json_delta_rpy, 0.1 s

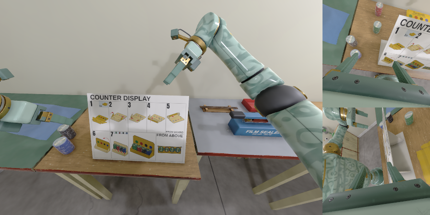R 503 -45 1200, -37 66 -65, 87 0 -50, 60. L 421 339 1107, 53 -7 -85, -13 -99 0, 99. Base. Camera 159 -3 1364, 77 -4 -64, -5 -100 0

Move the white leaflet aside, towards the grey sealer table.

{"base": {"forward": 6.2, "left": 17.8, "turn_left": -1.2}}
